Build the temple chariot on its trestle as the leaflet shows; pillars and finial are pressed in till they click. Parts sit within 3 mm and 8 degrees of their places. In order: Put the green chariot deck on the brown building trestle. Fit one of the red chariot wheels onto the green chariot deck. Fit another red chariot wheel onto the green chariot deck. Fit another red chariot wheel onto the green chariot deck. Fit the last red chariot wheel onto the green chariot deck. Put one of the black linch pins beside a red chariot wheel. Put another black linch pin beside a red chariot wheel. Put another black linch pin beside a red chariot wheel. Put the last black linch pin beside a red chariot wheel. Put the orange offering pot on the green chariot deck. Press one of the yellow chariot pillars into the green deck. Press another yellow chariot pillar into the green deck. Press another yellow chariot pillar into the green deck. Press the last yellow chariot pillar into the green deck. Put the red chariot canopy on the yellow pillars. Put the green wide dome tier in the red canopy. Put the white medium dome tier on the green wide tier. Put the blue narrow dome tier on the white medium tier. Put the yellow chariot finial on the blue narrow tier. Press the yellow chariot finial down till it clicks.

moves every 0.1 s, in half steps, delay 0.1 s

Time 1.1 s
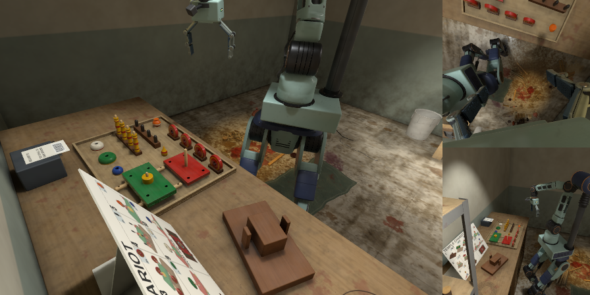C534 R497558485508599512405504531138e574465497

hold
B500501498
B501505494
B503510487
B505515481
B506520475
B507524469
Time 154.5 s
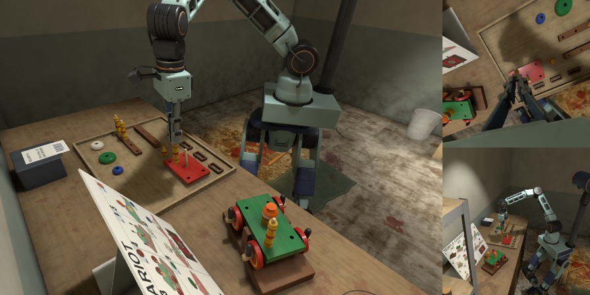C534 R482589392500600500448499586007e506493472

R579482426498508499500
R579482426498508499500
R579482426501508498500
R579482426501510498500
R579482426498510499500
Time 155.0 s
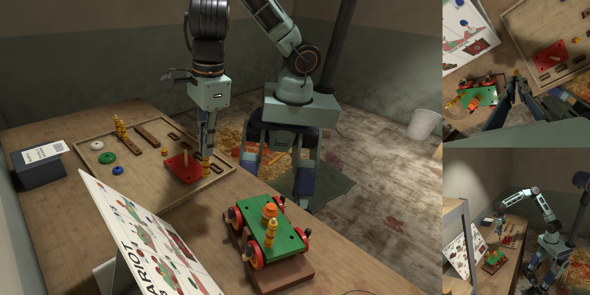C534 R504584373500600501455499589007e511490456

R579484428498510499500
R574492433498508499500
R565502439498506499500
R542512460498504499500
R519518482
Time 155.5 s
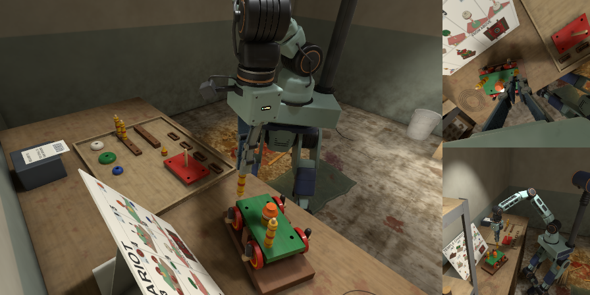C534 R524582355500600501462499593007e516491440

R503514497
hold
hold
hold
hold
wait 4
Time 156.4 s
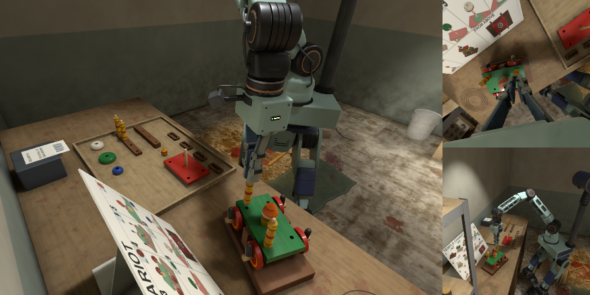C534 R525585355500600500463500593007e516491440

R501502498
R501506498
R501508498
R501510498
R501510498
R498512499
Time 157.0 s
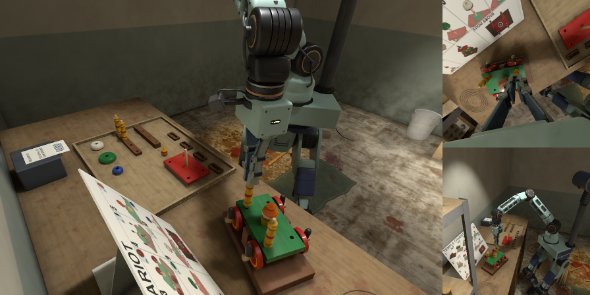C534 R526587354500600500463500593007e515492439

R498512499
R500510500
R500508500
hold
hold
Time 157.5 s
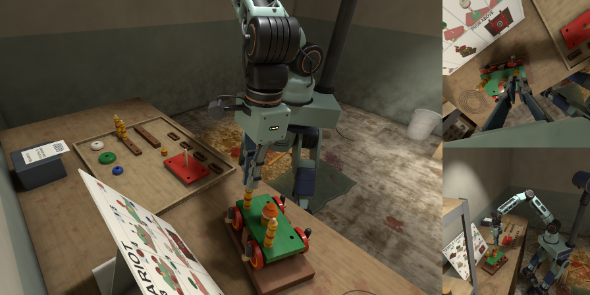C534 R525589354500600500463500593007e515493438

hold
hold
R500506500
R500514500
R500520500
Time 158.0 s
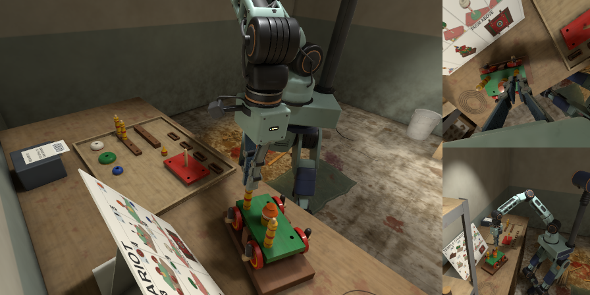C534 R525589354500600500463500593007e515493438

R500526500
hold
hold
R500512500
R500502500
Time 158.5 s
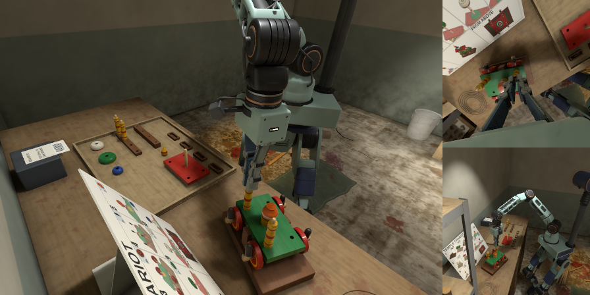C534 R525590354500600500463500593007e514493438

R500500500
hold
hold
hold
R500500500500500500517
